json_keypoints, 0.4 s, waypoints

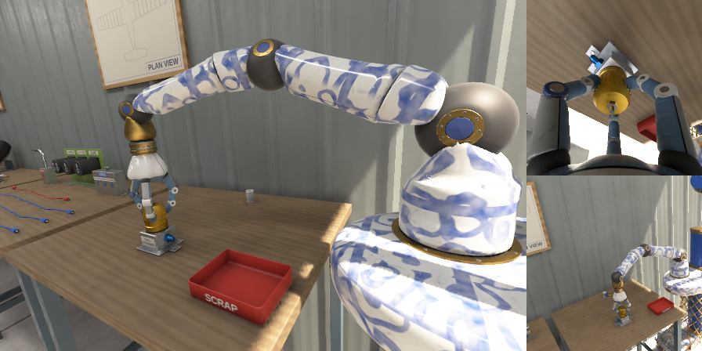R 675 64 946, -1 1 -100, -98 -20 1, 46, tips 0 -31 146, 23 14 146, -31 17 147. Base. Camera 131 444 1171, 48 -84 -25, -87 -48 -8
{"arm": {"points": [675.6, 62.5, 1066.3, 707.3, 70.1, 946.1, 642.2, 56.9, 946.4], "thumb": [0.0, -31.3, 146.0], "index": [22.9, 13.8, 145.8], "middle": [-31.3, 17.1, 146.5]}, "base": [0.0, 0.0, 0.000]}

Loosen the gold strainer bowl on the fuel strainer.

{"arm": {"points": [674.5, 64.4, 1067.9, 706.2, 71.2, 947.8, 641.1, 59.7, 948.1], "thumb": [0.0, -32.3, 146.0], "index": [24.0, 13.8, 145.9], "middle": [-32.4, 17.3, 146.6]}, "base": [-0.1, 0.0, 0.000]}
